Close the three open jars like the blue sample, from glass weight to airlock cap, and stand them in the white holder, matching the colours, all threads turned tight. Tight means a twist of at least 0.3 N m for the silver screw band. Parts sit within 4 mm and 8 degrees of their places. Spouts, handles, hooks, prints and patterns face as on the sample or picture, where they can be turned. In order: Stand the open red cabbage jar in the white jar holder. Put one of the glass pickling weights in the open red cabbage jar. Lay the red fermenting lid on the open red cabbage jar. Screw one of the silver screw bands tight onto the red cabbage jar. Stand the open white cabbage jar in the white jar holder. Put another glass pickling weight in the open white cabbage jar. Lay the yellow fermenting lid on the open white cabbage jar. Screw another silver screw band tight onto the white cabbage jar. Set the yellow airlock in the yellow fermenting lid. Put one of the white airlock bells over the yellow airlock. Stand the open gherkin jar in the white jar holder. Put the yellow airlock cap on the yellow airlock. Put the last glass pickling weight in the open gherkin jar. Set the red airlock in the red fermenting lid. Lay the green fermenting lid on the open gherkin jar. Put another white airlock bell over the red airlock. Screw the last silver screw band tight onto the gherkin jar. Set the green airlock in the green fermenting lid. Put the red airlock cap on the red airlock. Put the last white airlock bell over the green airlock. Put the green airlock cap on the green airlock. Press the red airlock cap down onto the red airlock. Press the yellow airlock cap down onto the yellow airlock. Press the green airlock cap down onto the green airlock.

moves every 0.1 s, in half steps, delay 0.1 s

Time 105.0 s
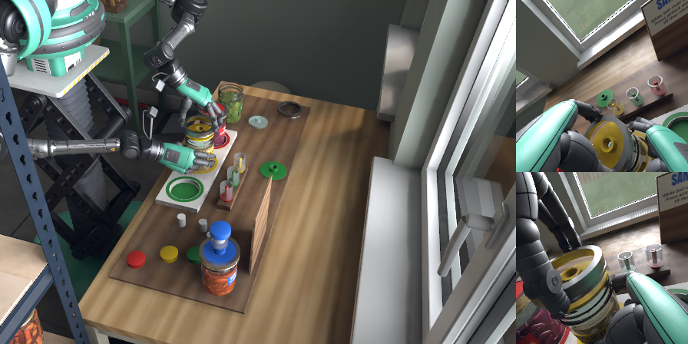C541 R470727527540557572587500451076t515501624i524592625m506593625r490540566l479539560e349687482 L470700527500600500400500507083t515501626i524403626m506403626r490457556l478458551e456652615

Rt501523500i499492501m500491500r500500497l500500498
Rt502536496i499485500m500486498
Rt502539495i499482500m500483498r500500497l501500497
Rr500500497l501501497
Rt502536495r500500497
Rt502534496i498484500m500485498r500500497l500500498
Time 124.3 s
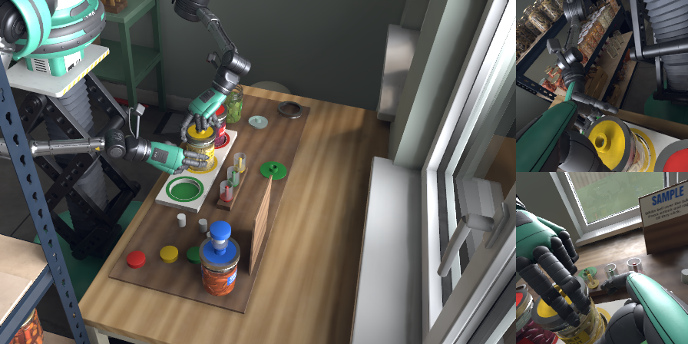C541 R464718516540557572587500451096t515491624i523602625m506602625r490540565l478540558e342680471 L472706529500600500581500558096t516511623i524395624m506395625r490460564l478461558e458646614

Rl501499501 L501500502
hold
hold
L498498501t499494501i500505501m500503500
L497498503t499489501i500511501m500509500
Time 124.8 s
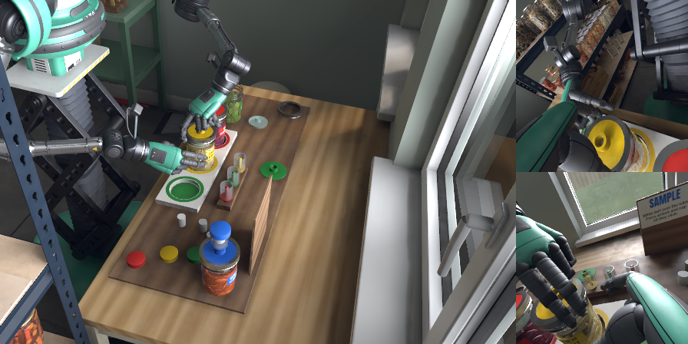C541 R463717514540557572587501451096t515491624i523602625m507602625r490540566l479539559e342679469 L472707529500600501581499559096t516511623i524395625m506395625r490460566l478461559e458646614

Lt500488501i500513501m500512500
Li500502500m500510500
Lt501492502i500504501m500503500r500500499l501500499
Lt500480502i499510502m500508500r500500497l501500497
Lt501470502i499517502m500514500
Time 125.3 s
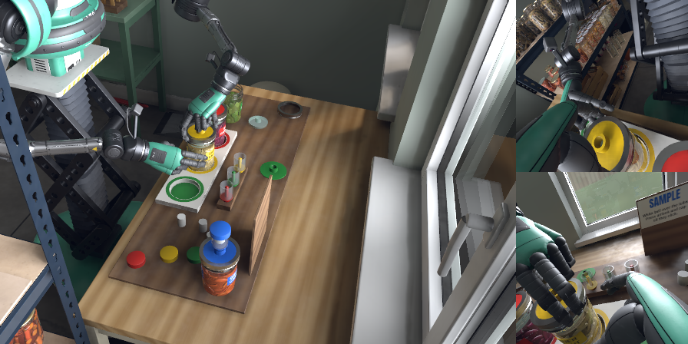C541 R463717514540557572587501451096t515491624i523602625m507602625r490540566l479539559e342679470 L471706529500600501581499559086t515503625i524403625m506402625r490460565l479461559e458646615

L500498500r500500497
L500494500t501470500i499518501m500517500r500500497l500500498
L499488498500498500500l501500498
L498486496500494500500i499518501r500500497l501499498
L496488495498490501500l500499498
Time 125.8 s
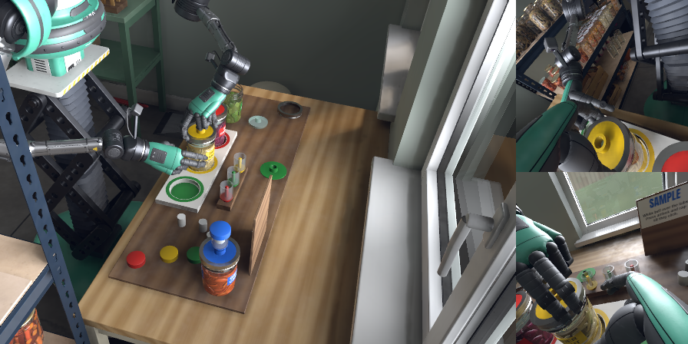C541 R463717514540557572587501451096t515491624i523602625m507602625r490540566l479539559e342679470 L472706529500600501580499560083t515502626i524404626m506403626r490460561l479460555e458646615

L496494495498492501500t501469500m500515499r500499497l500500498
L497498497500494500500l500500498e502494504
L499502498
L500504500r499499498l500499499
hold
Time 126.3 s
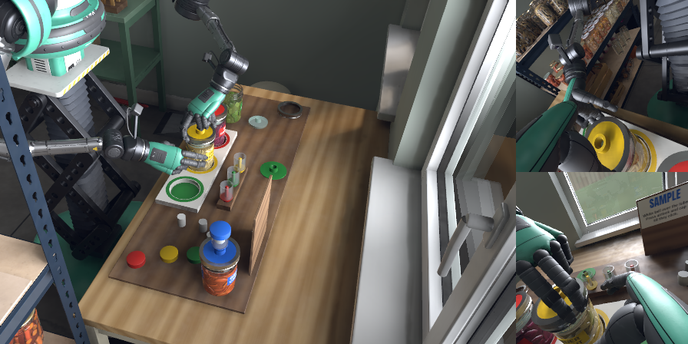C541 R463717514540557572587501451096t515491624i523602625m507602625r490540566l479539559e342679470 L471706528500600501577499564083t515502625i524404626m506403626r490459558l479460552e459645616

hold
R500500500 Lt500484501i499508501m500507500
L500498500t500499500i499500500m500500501r501500501
Lt500501500i500499500m500499500
L500496500t500501500i500498500m500498500
L500492500t500501500i500498500
L500484500t500501500i500498500m500497500
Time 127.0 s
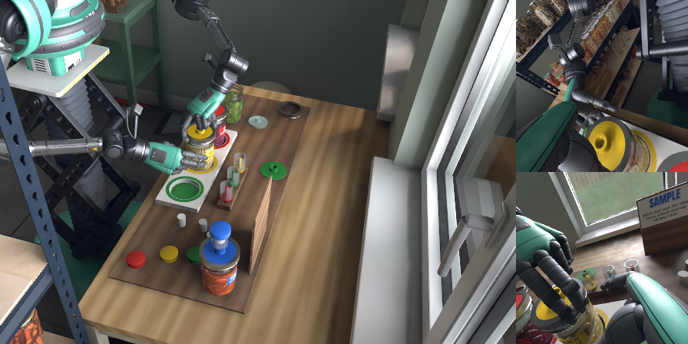C541 R463717514540557572587500451096t515491624i523602625m507602625r490540566l479539559e342679470 L471706528500600501577500564088t515505625i524402626m506402626r491459557l478459552e459646616

L500470500t500505499i500494500m500494500r499501502l500502502
L500460500t500505499r499501504l501503503
L498462501i500496499l500501505
L498474501t500502499l500500504
Lm500499499r500499504
